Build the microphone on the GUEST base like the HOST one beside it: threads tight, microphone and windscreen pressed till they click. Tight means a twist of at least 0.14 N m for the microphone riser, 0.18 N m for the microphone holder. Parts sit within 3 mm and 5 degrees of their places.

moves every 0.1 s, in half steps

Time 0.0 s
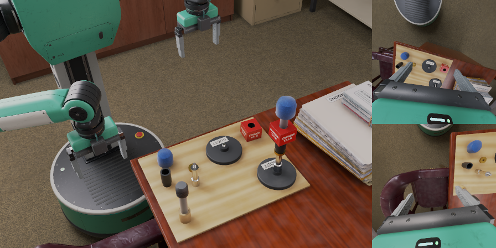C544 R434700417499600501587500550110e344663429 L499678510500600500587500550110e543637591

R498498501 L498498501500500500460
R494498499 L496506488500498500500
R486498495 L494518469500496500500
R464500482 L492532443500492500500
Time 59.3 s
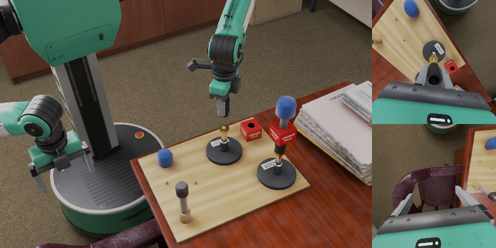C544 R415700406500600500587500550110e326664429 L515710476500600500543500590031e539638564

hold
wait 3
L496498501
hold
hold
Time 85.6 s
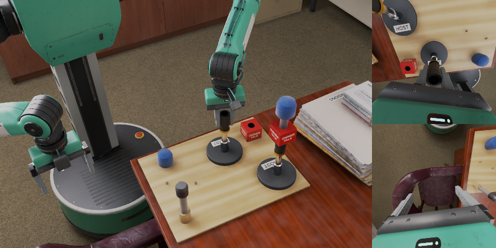C544 R415700406500600500587500550110e326664429 L516724475500600500400500492031e540649563

L498498501500500500512
hold
hold
L500498503
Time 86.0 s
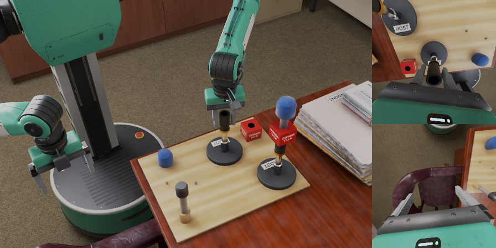C544 R415700406500600500587500550110e326664429 L516723475500600501400500492043e540649563

L500498503500492500500
L500498503500454500500e498496494
L498498501499414498500
L498496501499396498500e498496494
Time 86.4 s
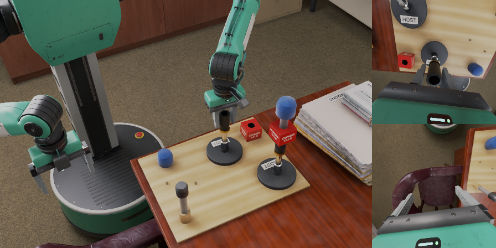C544 R415700406500600500587500550110e326664429 L516724475500600500409500459043e540648563

L498496501500394500500
L500498500500392500500e498498494
L498500501500392500500
L498498501499392498500e497492492
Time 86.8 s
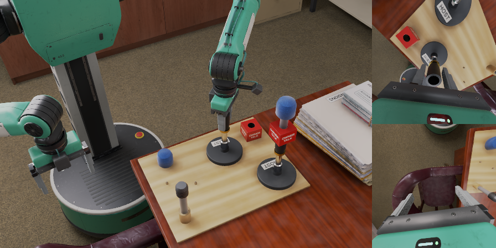C544 R415700406500600500587500550110e326664429 L516723475500600500468500405043e540647562

L498498501499392498500
L498496501500392500500
L498498501500392500500e498498494
L500498503500392500500
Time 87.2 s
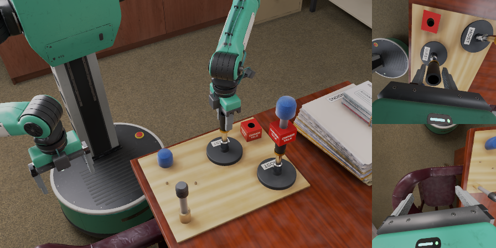C544 R415700406500600500587500550110e326664429 L516723475500600500538500408043e540646562

L498496501500392500500e498496494
L498498501500392500500
L498498501500392500500e498498494
L498500504500392500500
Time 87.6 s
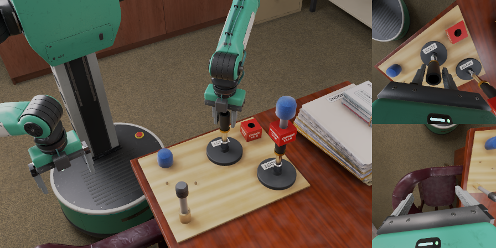C544 R415700406500600500587500550110e326664429 L516723475500600500594500465043e540645562

L498498501502392499500e497494492
L498498501500392500500
L498498501499392498500e497492492
L500498503499392498500
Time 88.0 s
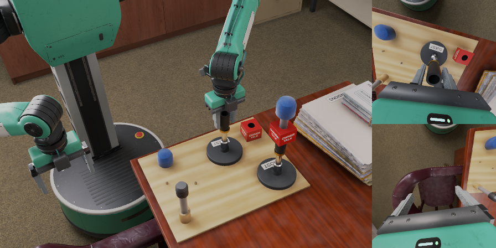C544 R415700406500600500587500550110e326664429 L516724475500600500584500555043e539644562

L498496501500394500500
L498498501500392500500e498498494
L498498501500390500500
L498498501500392500500e497494492
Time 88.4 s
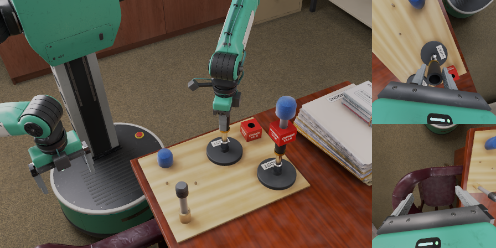C544 R415700406500600500587500550110e326664429 L516723475500600500527499596043e539643561

L500500503499396498500
L498498501499414498500
L498498501500438500500
L498498501500466500500e497494492
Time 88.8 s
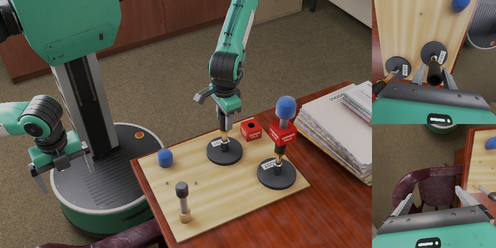C544 R415700406500600500587500550110e326664429 L516723475500600500458500591043e539642561

hold
hold
hold
L500498503500500500476
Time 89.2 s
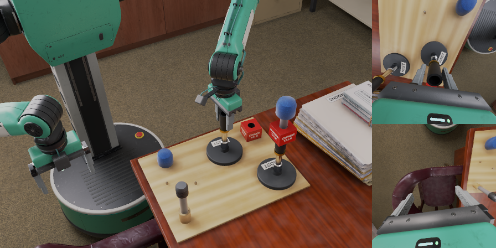C544 R415700406500600500587500550110e326664429 L516723475500600500450500586043e539641561

hold
hold
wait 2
L500502500
L500506500500508500500
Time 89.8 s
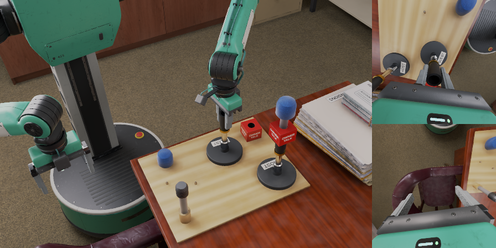C544 R415700406500600500587500550110e326664429 L516723475500600500450500586031e539641561

L500506500500548500500
L500506500500588500500
L500506500500608500500e500510497
L500506500501610502500
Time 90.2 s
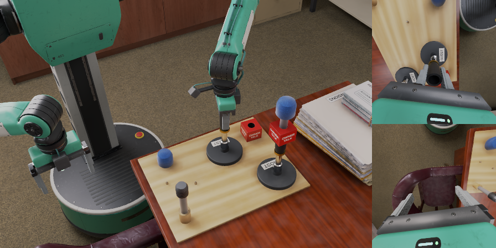C544 R415700406500600500587500550110e326664429 L516723475500600500503500600031e539643561

L500506500501610502500e500510497
L500506500500612500500
L500506500501612502500e499506496
L500506500501610502500
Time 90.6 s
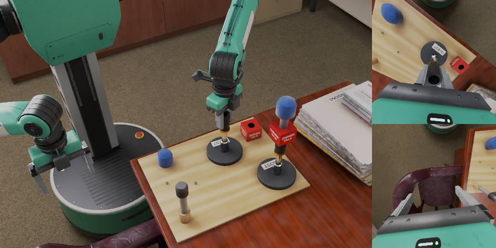C544 R415700406500600500587500550110e326664429 L516724475500600500575500566031e539644562

L500506500502612499500
L500506500502612499500e498510491
L500506500503612500500
L500506500502612499500e499506496
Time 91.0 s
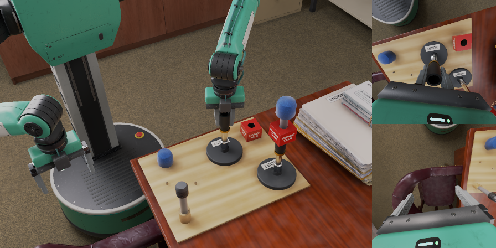C544 R415700406500600500587500550110e326664429 L516724475500600500600500498031e540645562

L498506501502610499500
L500506500502610499500e497504490
L500506500502612499500
L500506500502612499500
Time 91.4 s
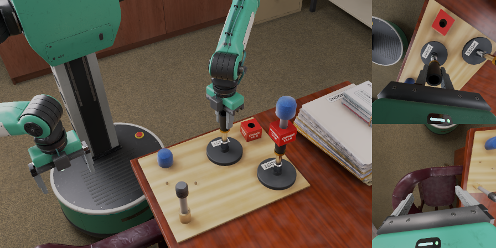C544 R415700406500600500587500550110e326664429 L516724475500600500557500418031e540646562

L500506500502612499500e498510491
L500506500502610499500
L500506500502612499500e499506496
L500504500502610499500
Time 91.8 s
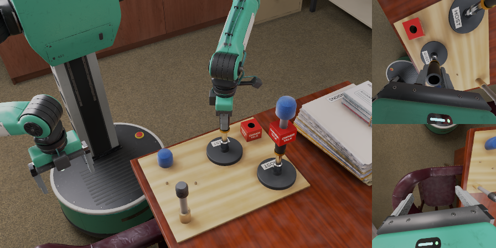C544 R415700406500600500587500550110e326664429 L516724475500600500478500403031e540647562

L500504500500610500500e499506496
L500504503500612500500
L498504501500610500500e498500494
L500504500500598500500
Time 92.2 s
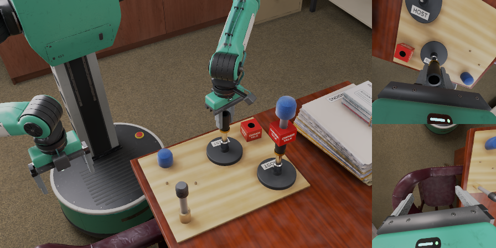C544 R415700406500600500587500550110e326664429 L516724475500600500413500450031e540648562

L498504501500560500500
hold
hold
hold
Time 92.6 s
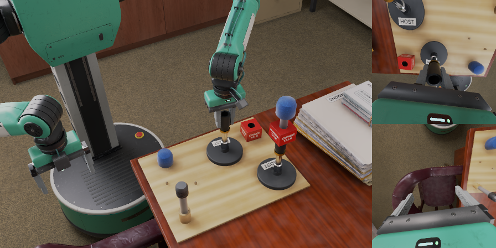C544 R415700406500600500587500550110e326664429 L516724475500600500404500473031e540648562

L500504503500504500540
L500504503500504500540
L500504503500504500540
L498500501499504498540
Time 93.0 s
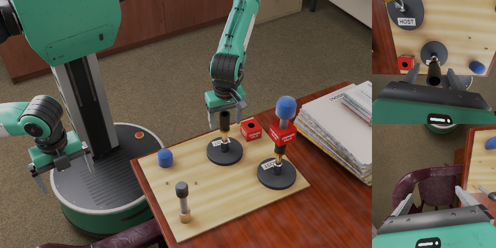C544 R415700406500600500587500550110e326664429 L516725475500600500403500474072e540648563

L498498501499502498537
hold
L498496501
hold
L498490501500498500500
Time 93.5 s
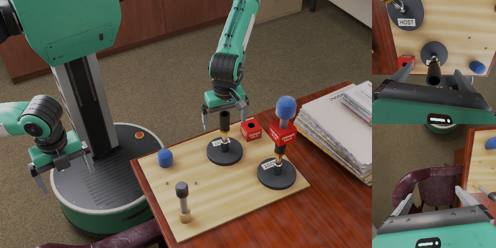C544 R415700406500600500587500550110e326664429 L516724475500600500403500475109e540648563

L498476501500496500500
L500450503500486500500
L503420508500468500500e499466508
L514412515500452500500e501462517
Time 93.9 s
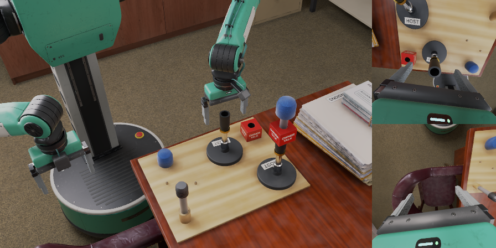C544 R415700406500600501587500550110e326664429 L516714475500600500407500463109e540644564

L527424525500442500500e503470528
L541450534500438500500e506482538
L552478541500438500500e508496544
L558510546502438499500e510510546
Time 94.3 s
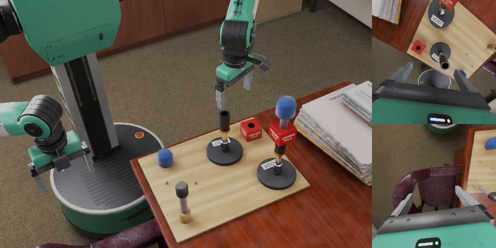C544 R415700406500600500587500550110e326664429 L525703482500600500434500425109e542639574

L556542548502438499500e510522543
L550568542500438500500e508528534
L541586534500438500500e506530521
L531594524500438500500
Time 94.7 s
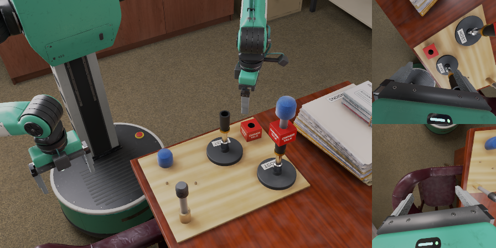C544 R415700406500600500587500550110e326664429 L536717491500600500476500403109e543645582

L519596518500438500500
L510586513500440497500
L504566505500444497500
L500544503499456498500e499512486
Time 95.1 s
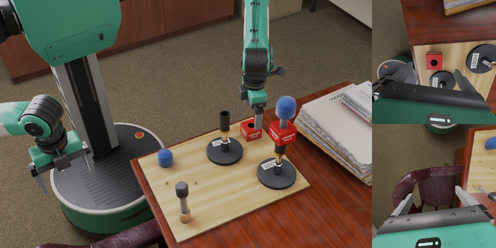C544 R415700406500600500587500550110e326664429 L540734493500600501516501401109e544652582

L497530502500474500500
L498518501500488500500
L498514501
L498508501
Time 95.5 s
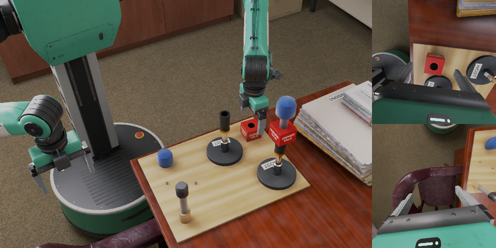C544 R415700406500600500587500550110e326664429 L540741494500600501534501406109e544653581

L498504501
hold
hold
L497498500
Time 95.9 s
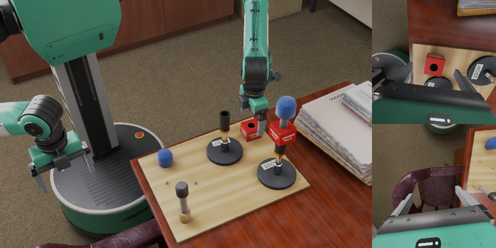C544 R415700406500600500587500550110e326664429 L540742494500600501534501406109e544654581

hold
L498498501
L498502501
L496510501500502500500
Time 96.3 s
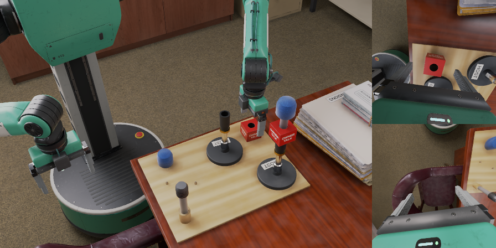C544 R415700406500600500587500550110e326664429 L540742493500600501534501406109e544654580

L494522499
L497536500
L498540501
L498532501
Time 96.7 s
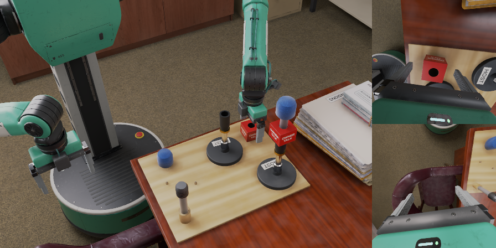C544 R415700406500600500587500550110e326664429 L539750493500600501533501406109e544657578

L498520501
L498512501497500500500
L497508502
L497506502
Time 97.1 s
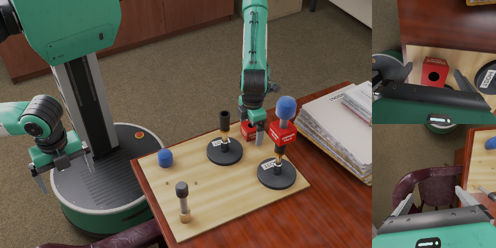C544 R415700406500600500587500550110e326664429 L539753493500600500533500406109e544659578

L498502501
hold
hold
L498498501500500500460
L498498501500500500460
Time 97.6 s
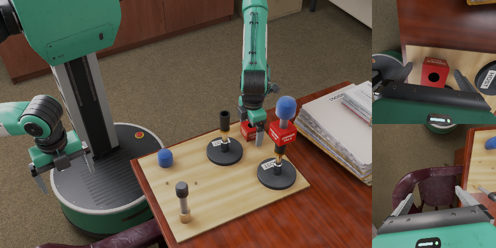C544 R415700406500600500587500550110e326664429 L539754493500600500533500406108e543659578

L498498501500500500460
L498496501500500500463
hold
hold
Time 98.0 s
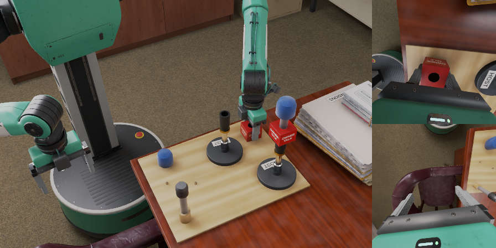C544 R415700406500600500587500550110e326664429 L539754493500600500533500406053e543659578

hold
L498494501500500500494
L498476501e500486497
L498448501e501474502
L498420501
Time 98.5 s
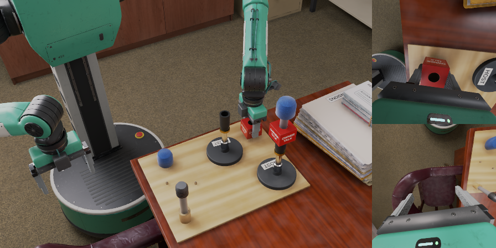C544 R415700406500600500587500550110e326664429 L539751493500600500533500406053e544656579

L498400501500502500500
L493392498
L488390494e498460504
L479394486e496458488
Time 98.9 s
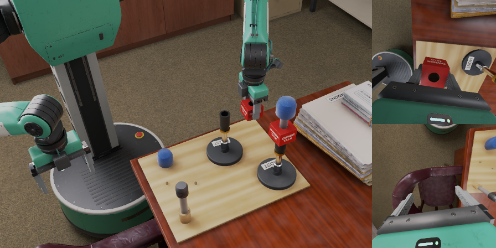C544 R415700406500600500587500550110e326664429 L539729493500600499532500405053e544648583

L467396477e494462479
L456406468e492464466
L447414460500502500500
L440424455
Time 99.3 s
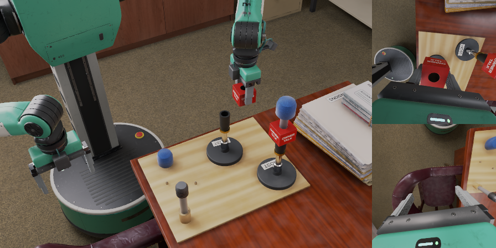C544 R415700406500600500587500550110e326664429 L529705486500600500531500405053e542640578

L435436451
L438458454
L452486464e485486451
L467504477
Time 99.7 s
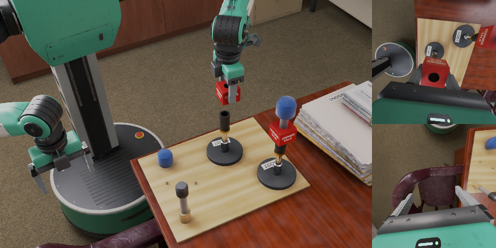C544 R415700406500600500587500550110e326664429 L517697476500600500531500405053e539635566

L486514491
L496518501
L500514503
L500510503
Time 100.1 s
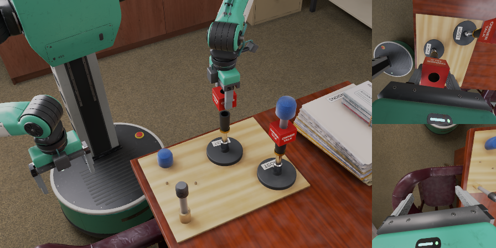C544 R415700406500600500587500550110e326664429 L515700475500600500531500405053e539636565

L498506501
hold
hold
hold
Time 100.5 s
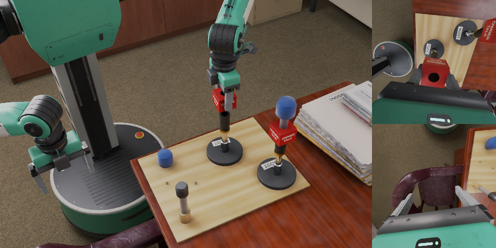C544 R415700406500600500587500550110e326664429 L515701474500600500531500405053e539637564

L500514503500506500500e501500494
L502530503500510500500
L502532503
L500530503499502498500
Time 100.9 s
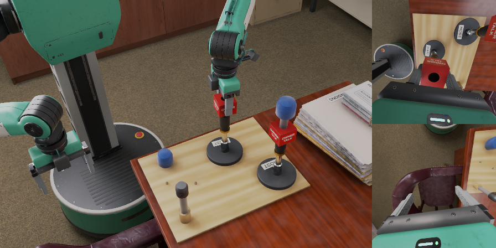C544 R415700406500600501587500550110e326663429 L516707475500600500527500404053e539638564

L498522501
L498518501
L498516501
L500516503
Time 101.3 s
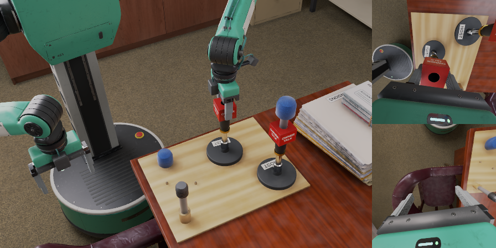C544 R415700406500600500587500550110e326663429 L516711475500600500527500404053e540640564

L500514503
hold
hold
hold
L500508503500500500500
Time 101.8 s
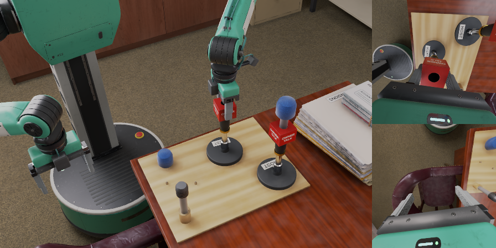C544 R415700406500600500587500550110e326663429 L516711475500600500527500404053e539640563

L500502503
L500492503
L498484501
L497480502
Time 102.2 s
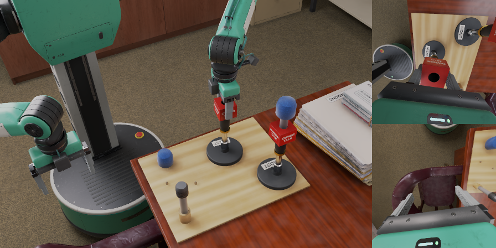C544 R415700406500600501587500550110e326663429 L516710475500600500527500404053e540640564

L497482502
L498488501
L498492501
hold
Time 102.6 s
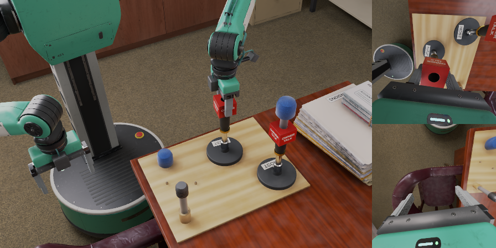C544 R415700406500600500587500550110e326663429 L516707475500600500527500404053e539639564

hold
hold
L500502503
L500506503500502500500
L500512503
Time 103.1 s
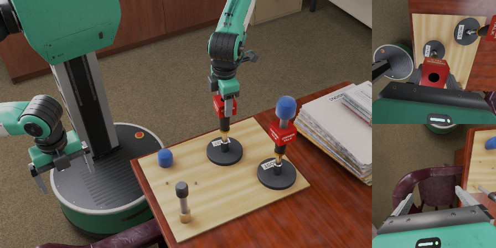C544 R415700406500600500587500550110e326663429 L516708475500600500526500404053e540639564

L500516503e498504491
L498518501e498504491
L498514501e498506491
L500510503
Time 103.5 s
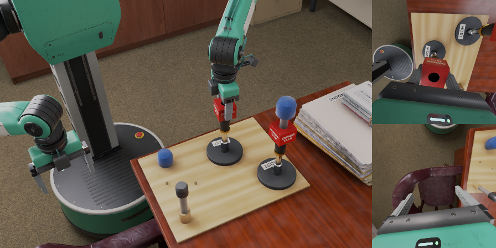C544 R415700406500600500587500550110e326663429 L516712475500600500526500403053e540640564

hold
hold
L498498501500500500526
hold
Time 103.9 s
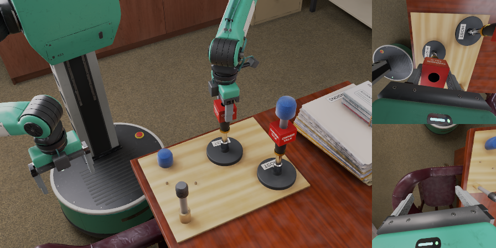C544 R415700406500600500587500550110e326663429 L516712475500600500526500403068e540640564

hold
hold
L498494501
L498476501
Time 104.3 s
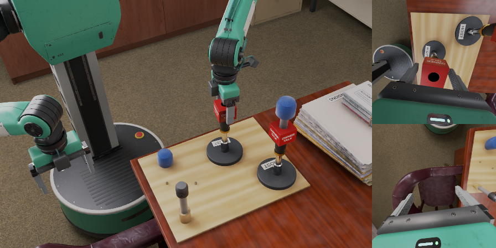C544 R415700406500600500587500550110e326663429 L516712475500600500526500403079e540640564

L498450501
L495420496
L490402487e489460488
L482400473e481454472
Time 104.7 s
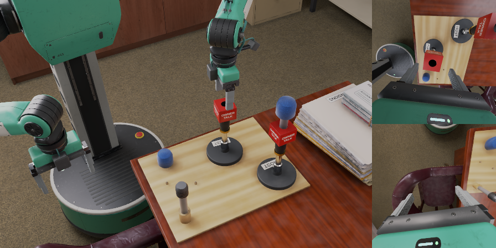C544 R415700406500600500587500550110e326663429 L515694473500600500526500403079e538634563

L476408458e475460454
L467428440e468470434
L459450426e460478418
L452472414e452488408
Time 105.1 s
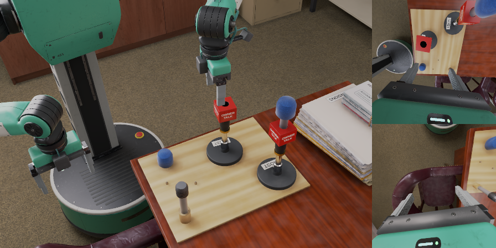C544 R415700406500600500587500550110e326663429 L507680458500600500526500403079e532627551

L450494408e446500403
L450514408e442510404
L451526409e439520406
L452538414e435530408
